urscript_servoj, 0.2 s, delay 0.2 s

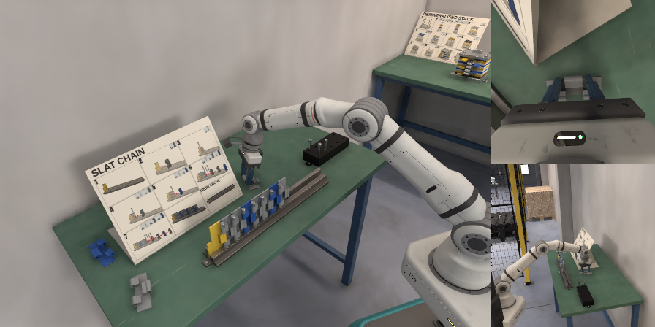R joints 52 49 63 11 61 -59, 527 -539 19, 20 1 -98, 3 -100 0, 48. Torso joints 382. Base. Camera 766 409 782, -20 -79 -58, -96 29 -6
servoj([0.9089, 0.8634, 1.0947, 0.1905, 1.0690, -1.0231])
rq_move(144)
set_torso([0.382])
set_base([0.000, 0.000, 0.0000])

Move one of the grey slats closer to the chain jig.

servoj([0.9093, 0.8637, 1.0956, 0.1903, 1.0681, -1.0237])
rq_move(240)
set_base([0.000, 0.000, 0.0005])
